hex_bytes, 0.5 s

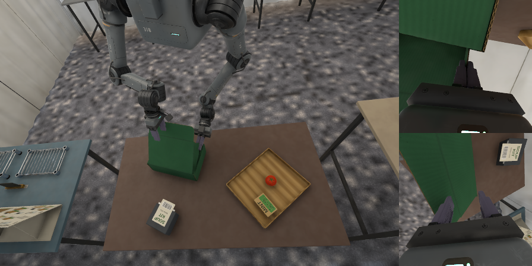R -310 788 505, -5 97 -22, -27 -22 -94, 60. L -146 960 501, -29 26 -92, 96 3 -30, 6. Base. Camera 1107, -12 84 52, 99 14 0

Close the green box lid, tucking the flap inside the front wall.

7E075C8448007FF80D5DC800800800800800800F3B800800800
